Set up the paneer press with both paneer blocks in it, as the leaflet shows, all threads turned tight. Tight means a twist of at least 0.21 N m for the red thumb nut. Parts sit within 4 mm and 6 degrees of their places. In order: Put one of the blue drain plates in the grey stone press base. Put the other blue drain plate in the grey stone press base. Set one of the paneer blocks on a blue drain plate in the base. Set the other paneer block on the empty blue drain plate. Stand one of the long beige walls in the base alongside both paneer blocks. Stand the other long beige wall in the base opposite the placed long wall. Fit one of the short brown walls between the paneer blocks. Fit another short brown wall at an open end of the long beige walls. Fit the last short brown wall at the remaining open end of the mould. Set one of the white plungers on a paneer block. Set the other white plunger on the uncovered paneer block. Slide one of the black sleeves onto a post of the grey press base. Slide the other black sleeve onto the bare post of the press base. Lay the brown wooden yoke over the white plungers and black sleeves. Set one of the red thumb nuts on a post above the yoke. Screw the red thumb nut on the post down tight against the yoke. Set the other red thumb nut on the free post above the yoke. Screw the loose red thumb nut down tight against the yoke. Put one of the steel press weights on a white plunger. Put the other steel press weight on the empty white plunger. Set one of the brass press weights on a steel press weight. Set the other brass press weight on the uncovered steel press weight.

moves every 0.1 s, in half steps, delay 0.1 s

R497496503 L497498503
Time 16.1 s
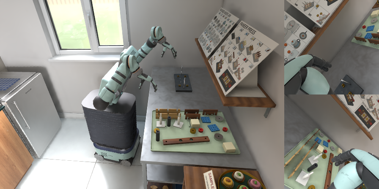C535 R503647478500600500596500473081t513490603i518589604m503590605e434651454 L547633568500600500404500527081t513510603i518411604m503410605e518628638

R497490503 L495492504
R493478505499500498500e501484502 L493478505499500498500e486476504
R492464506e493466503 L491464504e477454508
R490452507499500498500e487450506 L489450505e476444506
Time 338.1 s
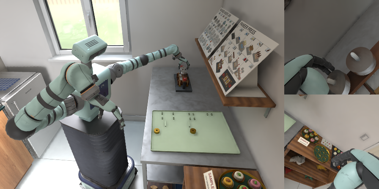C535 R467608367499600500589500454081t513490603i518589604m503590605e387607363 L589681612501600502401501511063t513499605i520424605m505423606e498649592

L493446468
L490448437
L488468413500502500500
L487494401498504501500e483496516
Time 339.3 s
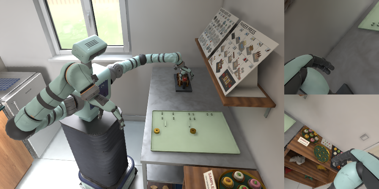C535 R466608367499600500589500454081t513490603i518589604m503590605e387607363 L584680557500600502401500516065t513500605i520423605m505422606e495648594

L488520398
L488520398498504501500
L488520398
L487520399500504500500
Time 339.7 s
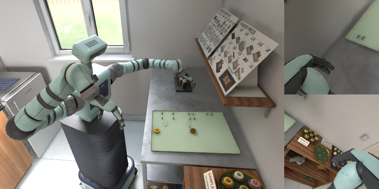C535 R466608367499600500589500454081t513490603i518589604m503590605e387607363 L581686531500600501402500519065t513500605i520423605m505422606e504656584

L487520401
L487522401497504499500
L488520398497504499500
L488520398
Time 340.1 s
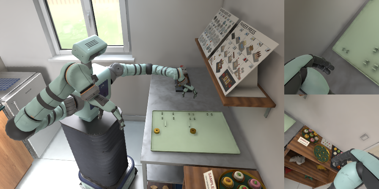C535 R466608367499600500589500454081t513490603i518589604m503590605e387607363 L579691511500600501402500521065t513500605i520423605m505422606e509661574

L489520400498504501500
L487520401
L487522401500504500500
L487522401499504498500
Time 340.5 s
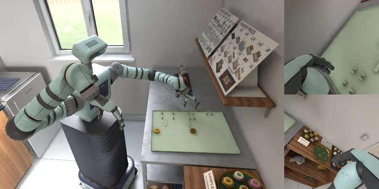C535 R466609367499600500589500454081t513490603i518589604m503590605e387607363 L577696488500600501403500523065t513500605i520423605m505422606e515666558

L489520400
L489520400497504499500
L488522403
L489524409500504500500
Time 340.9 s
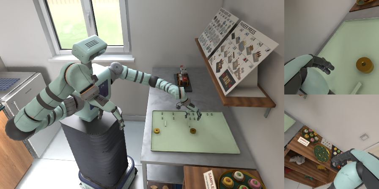C535 R466609367500600500589500454081t513490603i518589604m503590605e387607363 L575702465500600500403500526065t513500605i520423605m505422606e517669539

L490522428
L493520453
L496512480
L498502496
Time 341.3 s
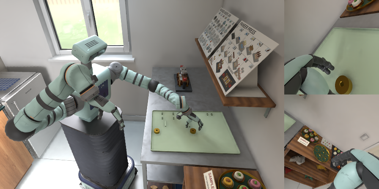C535 R466609367500600500589500454081t513490603i518589604m503590605e387607363 L574707450500600501404499527065t513500605i520423605m505422606e516670523

hold
hold
hold
hold
L500498504
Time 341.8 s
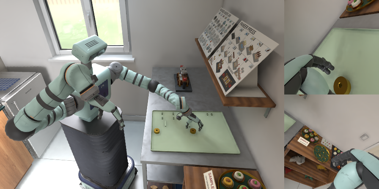C535 R466609367500600500589500454081t513490603i518589604m503590605e387607363 L574707450500600500404500527065t513500605i520423605m505422606e515670522

L501498506
L501498506
hold
L499496503
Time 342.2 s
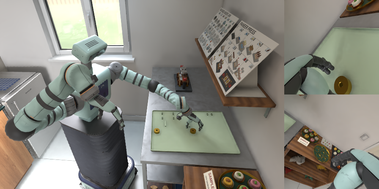C535 R466609367500600500589500454081t513490603i518589604m503590605e387607363 L574708451500600500404500527065t513500605i520423605m505422606e515670523

hold
L499500503t500498500i500503500m500503500
L499514503t500496500i500505500m500504500
L499524503t500496500m500504500
L497518503t500496500i500503500m500504500
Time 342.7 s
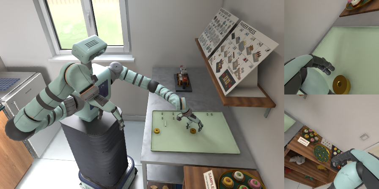C535 R466609367500600500589500454081t513490603i518589604m503590605e387607363 L574710451500600500404500527059t513498605i520426605m505425606e515671522

L497508503t500496500
L499502503t500494500i499504500m500503499
Lt500499500i500501500m500501500
Lt500494500i500503500m500503499
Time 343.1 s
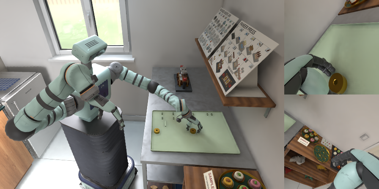C535 R466609367500600500589500454081t513490603i518589604m503590605e387607363 L574713451500600500404500527051t513492605i520430605m505429605e515672522

Lt500501500i500499500m500499500
Lt500498500i500503500m500503500
L498498501t500494500i500508500m500508500
L498500501t500492500m500509500
Lt500494499i500502499m500502499
L497498503t500499500i500502500m500502500
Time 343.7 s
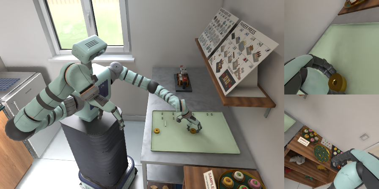C535 R466609367500600500589500454081t513490603i518589604m503590605e387607363 L574713450500600500404500527038t513486605i520436605m505436605e514672522

Li500501500
Lt500492499i499505500m500505500
Lt501484497i499508499m500508498
L500492504t501480495i499510498m500509497
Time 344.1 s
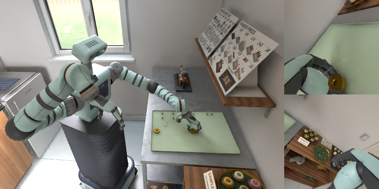C535 R466609367500600500589500454081t513490603i518589604m503590605e387607363 L574713451500600500404500527033t513484605i520438605m505438605e514672522

L500474509
L500456520t502480495i499512498m500510497
L501448548
L505446576500498500500
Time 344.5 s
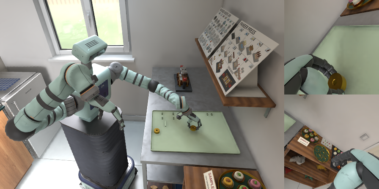C535 R466609367500600500589501454081t513490603i518589604m503590605e387607363 L575707454500600500404500527031t513482604i520439605m505439605e515671524

L508454593500496500500
L507464602500496500500
L509468605
L509470605501496502500t502481495i499510497
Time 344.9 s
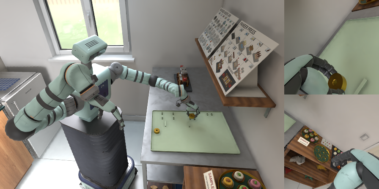C535 R466608367500600500589500454081t513490603i518589604m503590605e387607363 L576698474501600500403501525031t513483604i520439606m505440605e517670541

L509472605t502482496m500508498
L508472603500496500500
L506470604
L507470606500496500500t502481495i498510498m499509497
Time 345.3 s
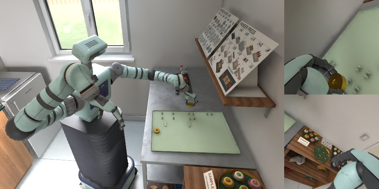C535 R466609367500600500589500454081t513490603i518589604m503590605e387607363 L579692497501600500403501523031t513483605i521440605m506440605e514667560

L508472603
L508472603501498502500
L508470603501496502500
L507470602
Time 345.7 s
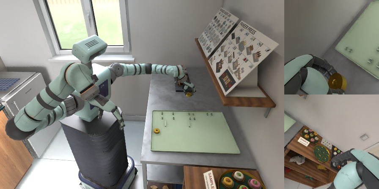C535 R466608367500600500589500454081t513490603i518589604m503590605e387607363 L581687520500600499402500521031t513483604i520439605m505440605e508661576

L507470602502496499500
L507470602502496499500
L507472602500496500500
L506472600
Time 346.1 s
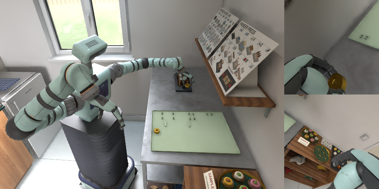C535 R466608367500600500589500454081t513490603i518589604m503590605e387607363 L583681543500600500402500518031t513483604i520439605m505440605e501654588

L506470600502496499500
L507470602
L507470602500496500500
L506470600
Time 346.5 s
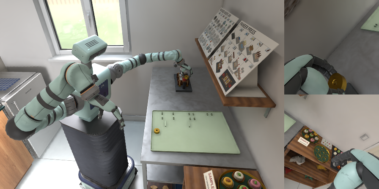C535 R466608367500600500589500454081t513490603i518589604m503590605e387607363 L585675566500600499401500516031t513483604i520439605m505440605e495647595

L506470600503496501500
L504472601t500481495
L507472602502496499500
L507472602
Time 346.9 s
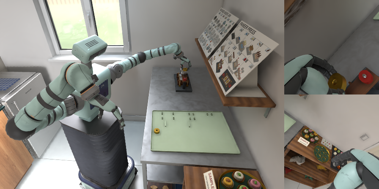C535 R467608367500600500589500454081t513490603i518589604m503590605e387607363 L587669589500600499401500514031t513483604i520439605m505440605e493644596

L506478600502496499500
L505492592502496499500
L503514562
L500526530503498501500
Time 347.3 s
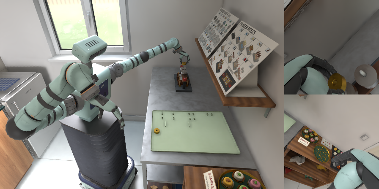C535 R467608367500600500589500454081t513490603i518589604m503590605e387607363 L589667610500600499401501511030t512483604i520439605m505440605e499641591

L498514512
L498500501
hold
hold
